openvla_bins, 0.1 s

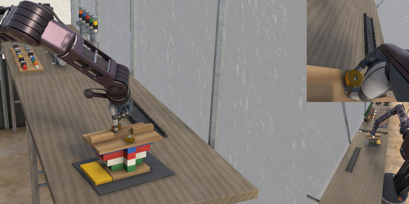R -108 69 1372, -1 93 35, 3 -35 93, 18, tips 12 18 104, 13 61 105, 5 36 62, -8 34 55, -18 33 50. Base. Camera 676, 2 -94 -35

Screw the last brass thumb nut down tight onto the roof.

128 128 128 128 91 114 36 128 129 128 128 127 128 128 128 128 128 128 128 128 128 128 128 128 128
